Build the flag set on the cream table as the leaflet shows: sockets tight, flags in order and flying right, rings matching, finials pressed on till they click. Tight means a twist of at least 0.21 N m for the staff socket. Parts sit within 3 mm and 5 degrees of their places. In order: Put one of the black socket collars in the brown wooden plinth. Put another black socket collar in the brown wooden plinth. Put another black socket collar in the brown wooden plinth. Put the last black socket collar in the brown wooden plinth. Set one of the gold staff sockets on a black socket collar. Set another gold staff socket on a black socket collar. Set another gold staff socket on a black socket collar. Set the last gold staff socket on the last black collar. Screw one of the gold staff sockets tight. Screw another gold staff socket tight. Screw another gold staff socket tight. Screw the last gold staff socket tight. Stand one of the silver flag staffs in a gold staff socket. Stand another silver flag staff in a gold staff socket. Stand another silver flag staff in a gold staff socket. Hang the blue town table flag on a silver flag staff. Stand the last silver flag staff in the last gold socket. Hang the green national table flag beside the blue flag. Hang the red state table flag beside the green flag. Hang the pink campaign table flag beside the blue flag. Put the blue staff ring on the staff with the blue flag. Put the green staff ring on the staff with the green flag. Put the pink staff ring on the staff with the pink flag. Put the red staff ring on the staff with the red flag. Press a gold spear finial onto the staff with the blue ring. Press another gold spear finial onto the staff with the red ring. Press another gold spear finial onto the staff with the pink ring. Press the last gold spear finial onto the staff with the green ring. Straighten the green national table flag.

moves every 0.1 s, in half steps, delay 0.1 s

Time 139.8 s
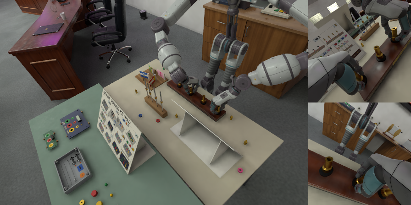C547 R538740492499600500590500544019t521537653i534575654m509578654e492652577 L575741441500600500598500522018t522463653i534425655m509424654e698626435

R500500500499542499500t501507499i499496499m500495499e484508543 L500500500503540500500
R500500500499540499500t501507498 L500498500501540501500
R499500499499540499500 L500498500500538500500
R499502499497538500500m499495498 L500500500500536500500
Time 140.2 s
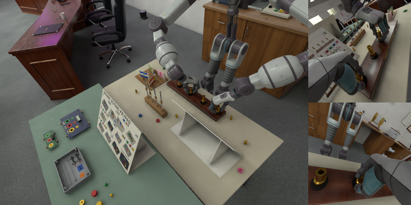C547 R538740492500600500599500515019t521536653i534575655m509577655e489654586 L576741441500600500600500493018t522463653i534425655m509424654e695622433

R500502500497538500500t501508498 L500500500500536500500
R500502500500538500500t501509498i499495498e489502540 L500500500500536500500
R500502500500544500500t501510498i499494498m500494498 L500500500500542497500e477502492
R499500499497552500500t501509498i500495499m500495498 L500500500500550497500
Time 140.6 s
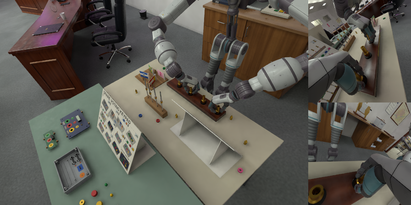C547 R538740492500600500599500486019t521537653i533575655m509577654e487655594 L576741441500600500594500467018t522464653i534425655m509424654e692622431

R500502500497558500500t500510498 L500500500500556500500
R500502500497562500500 L500498500500560500500
R500502500497568500500i498495498m500495498e495516562 L500500500501566499500e452520489
R500502500497572500500e519556575 L500500500500572497500
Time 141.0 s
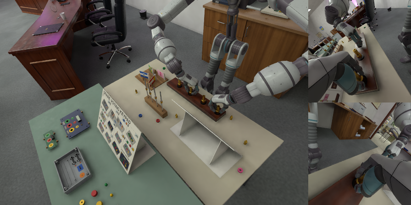C547 R538740492500600500585501448018t521537653i535575655m509576654e484656605 L576741441499600500574500433018t522464653i534425655m509424654e686625430

R500502500497576500500e539578577 L499500499499574499500
R499502501499578501500 L500500500499574499500
R499500499499578501500e547568552 L500500500500574497500
R499502499499580501500 L500500500499576496500
